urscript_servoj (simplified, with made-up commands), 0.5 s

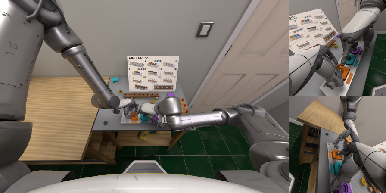R joints 45 45 -76 139 27 -62 45, 413 0 57, -1 9 -100, 50 86 7, 73, tips 9 -10 133, 16 112 134, 7 47 80, -11 43 71. L joints 113 33 -143 133 157 37 -13, 451 73 51, -20 -26 -94, -79 61 0, 17, tips 16 -27 122, 18 -74 124, 7 -47 81, -10 -43 71. Torso joints 712. Base. Head 0 50. Camera 133 -1 606, 64 0 -77, 0 -100 0
right: servoj([0.7782, 0.7892, -1.3334, 2.4303, 0.4639, -1.0784, 0.7885])
right: rq_move(76)
right: set_thumb([0.009, -0.010, 0.133])
right: set_index([0.016, 0.112, 0.134])
right: set_middle([0.007, 0.047, 0.080])
right: set_ring([-0.011, 0.043, 0.071])
left: servoj([1.9710, 0.5773, -2.4953, 2.3231, 2.7465, 0.6493, -0.2222])
left: rq_move(214)
left: set_thumb([0.016, -0.027, 0.122])
left: set_index([0.018, -0.074, 0.124])
left: set_middle([0.007, -0.047, 0.081])
left: set_ring([-0.010, -0.043, 0.071])
set_torso([0.712])
set_base([0.000, 0.000, 0.0000])
set_head([-0.0013, 0.8689])

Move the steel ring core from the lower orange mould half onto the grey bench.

right: servoj([0.7754, 0.7895, -1.3346, 2.4301, 0.4570, -1.0732, 0.7817])
right: rq_move(75)
left: servoj([1.9582, 0.5763, -2.4918, 2.3196, 2.7547, 0.6606, -0.2173])
left: set_middle([0.006, -0.047, 0.080])
set_base([0.000, 0.000, -0.0003])
